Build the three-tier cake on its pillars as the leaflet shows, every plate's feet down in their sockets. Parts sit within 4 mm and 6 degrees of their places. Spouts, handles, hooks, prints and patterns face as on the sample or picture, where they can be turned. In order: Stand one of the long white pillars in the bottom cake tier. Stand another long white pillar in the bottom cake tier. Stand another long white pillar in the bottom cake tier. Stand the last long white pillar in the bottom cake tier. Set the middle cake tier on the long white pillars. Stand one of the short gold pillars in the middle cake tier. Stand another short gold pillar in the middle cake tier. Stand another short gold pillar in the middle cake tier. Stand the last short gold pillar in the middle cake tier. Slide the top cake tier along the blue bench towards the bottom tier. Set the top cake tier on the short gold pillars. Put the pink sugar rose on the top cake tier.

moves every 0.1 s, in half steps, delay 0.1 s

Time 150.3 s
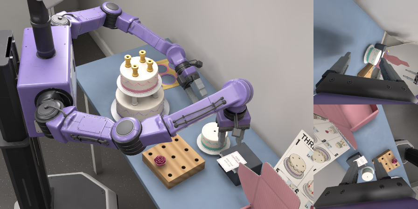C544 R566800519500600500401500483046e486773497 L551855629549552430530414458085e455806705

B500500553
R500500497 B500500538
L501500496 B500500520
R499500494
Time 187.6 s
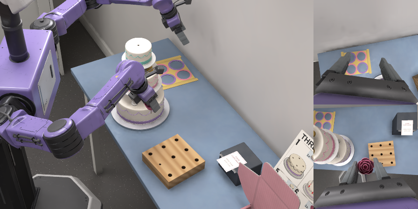C544 R501808571531591526564500423045e442758483 L536817682547588506512500401086e434785709

R455414616501506498500
R455416616
R456414617501506498500
R455414619
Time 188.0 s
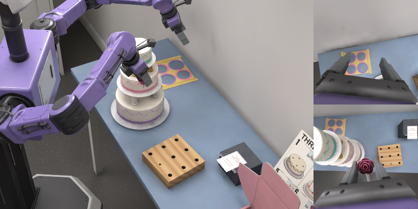C544 R494795589533591525561500421045e445749498 L536817682547588506512500401086e434785709

R456416617500506500500
R456418615500506500500
R457420610
R462434597501504498500
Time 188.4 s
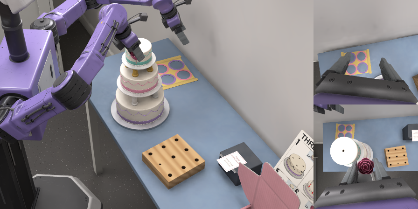C544 R487781608533591524559500419045e445741515 L536817682547588506512500401086e434785709

R468450579501504498500
R480480553
R489500532
R495510514
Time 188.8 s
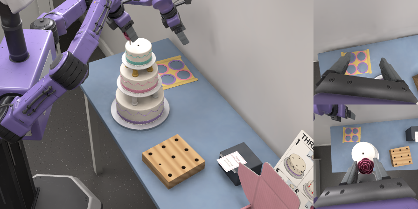C544 R482772622534591523557499418045e441737529 L536817682547588506512500401086e434785709

hold
R500504500
hold
hold
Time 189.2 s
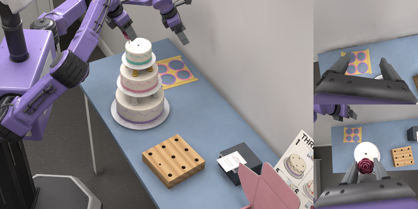C544 R481774624535591523557499418045e442738531 L536817682547588506512500401086e434785709

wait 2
R512502507
R525504514
R539508525
R547510528
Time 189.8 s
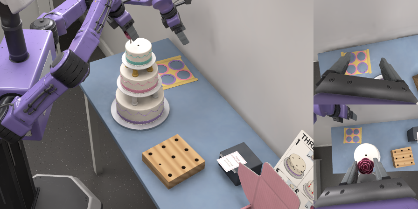C544 R484774625535591523557500418045e442738532 L536817682547588506512500401086e434785709

R539516525
R526522515
R512526507
R503530502
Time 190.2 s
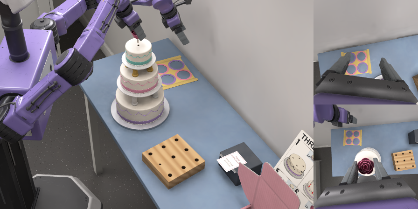C544 R490777629534591523557499418045e443741537 L536818682547588506512500401086e434785709

R500536500
R500542500
R500542500
R500540500
